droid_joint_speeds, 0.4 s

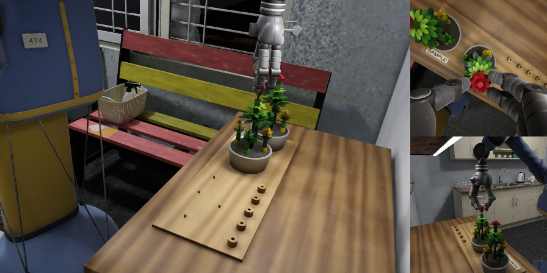R joints 129 -10 -118 76 -64 45 -140, 754 272 269, 0 0 -100, 73 -68 0, 28, tips 0 -25 177, 15 24 178, -15 25 178. Torso joints 589. Base. Camera 1231 -528 571, -56 69 -46, 75 66 8

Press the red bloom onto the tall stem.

[-0.03, 0.00, 0.00, 0.01, 0.01, -0.03, 0.02, 0.92, 0.000, 0.010, -0.005, 0.000, -0.008, -0.003, 0.000, -0.008, -0.002, 0.000, 0.000, 0.000, 0.000]
